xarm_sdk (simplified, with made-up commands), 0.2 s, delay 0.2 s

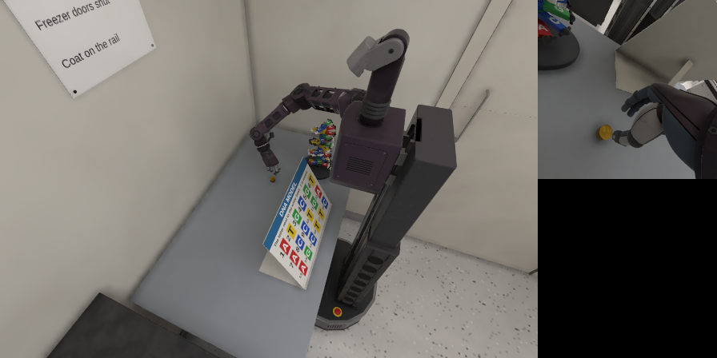R 414 -159 844, 0 0 -100, -86 52 0, 33, tips 12 17 104, 19 62 105, 5 62 105, -9 34 55, -18 32 50. Base. Camera 71 612 1752, 28 -59 -76, -92 -38 -5
arm.set_servo_cartesian([414.1, -158.8, 843.9, 180.0, 0.2, -121.0])
arm.set_gripper_position(345)
arm.move_thumb(12.4, 16.5, 104.5)
arm.move_index(19.5, 62.1, 105.5)
arm.move_middle(4.9, 61.6, 105.0)
arm.move_ring(-8.6, 34.1, 55.2)
arm.move_little(-18.1, 32.3, 49.8)
base.move(0.0, 0.0, 0.0)

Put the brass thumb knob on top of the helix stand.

arm.set_servo_cartesian([420.4, -156.4, 803.7, 179.9, 0.2, -120.5])
arm.set_gripper_position(469)
arm.move_thumb(12.4, 10.6, 104.5)
arm.move_index(19.4, 68.0, 105.5)
arm.move_middle(4.9, 67.6, 105.0)
arm.move_ring(-8.7, 34.3, 55.2)
arm.move_little(-17.8, 32.4, 49.8)
base.move(0.1, 0.0, 0.0)
